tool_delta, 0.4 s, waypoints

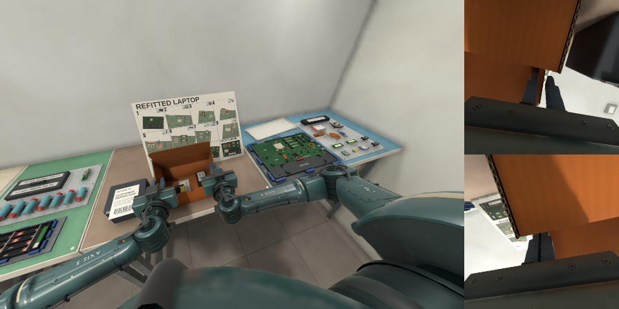R -73 416 424, -33 13 94, -94 -1 -33, 2. L -252 416 345, -33 22 92, -94 1 -34, 15. Base. Head -20 40. Camera 521, 0 64 77, 100 0 0

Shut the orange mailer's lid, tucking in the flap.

R503500500500502500498 L467487447506501501485 B500500500
